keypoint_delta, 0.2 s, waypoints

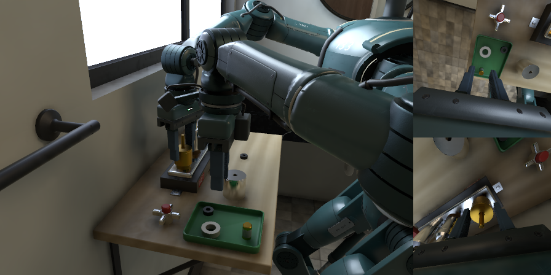R -53 307 653, 1 100 -1, -56 0 -83, 47. L 25 263 456, 1 100 0, 25 0 97, 30. Base. Camera 392, 0 38 92, 100 -1 0

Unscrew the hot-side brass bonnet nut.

R500500500491501488508501512 L501500500498499500498499500 B500500500
